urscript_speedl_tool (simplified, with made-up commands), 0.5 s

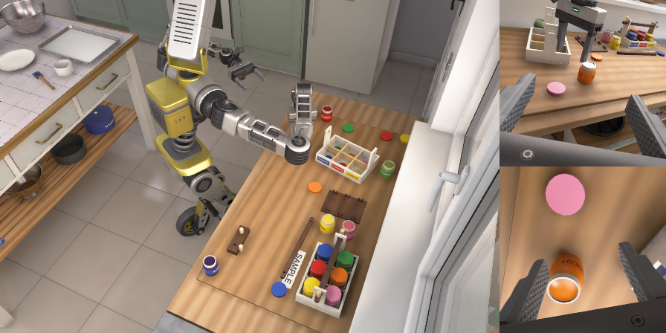R 162 1213 1303, 0 100 3, 99 0 11, 70. L -29 1125 1522, 59 17 -79, -80 0 -60, 90. Base. Camera 1328, -3 74 67, 100 4 0

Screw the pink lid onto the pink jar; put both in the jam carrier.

right: speedl(in_tool([0.098, -0.014, 0.003, 0.03, -0.06, -0.57]), a=5)
right: rq_move(93)
left: speedl(in_tool([0.000, 0.000, 0.000, 0.00, 0.00, 0.00]), a=5)
left: rq_move(46)
set_base([0.000, 0.000, 0.000])
